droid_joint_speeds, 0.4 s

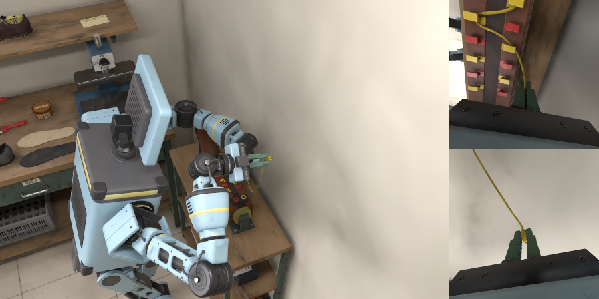R joints 146 64 -73 127 64 -86 99, 448 -290 632, 97 -3 -22, 16 79 59, 11. L joints 101 10 -88 72 84 -89 -28, 540 19 158, 0 -1 -100, 100 -1 0, 2. Torso joints 472. Base. Camera -13 -1066 1617, 27 64 -73, 92 -38 0

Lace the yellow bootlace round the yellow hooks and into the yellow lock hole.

[0.04, -0.01, 0.15, -0.28, -0.02, 0.19, -0.30, 1.00, 0.10, 0.16, 0.05, 0.47, 0.08, -0.14, 0.30, 0.76, 0.002, 0.000, 0.000, 0.000]
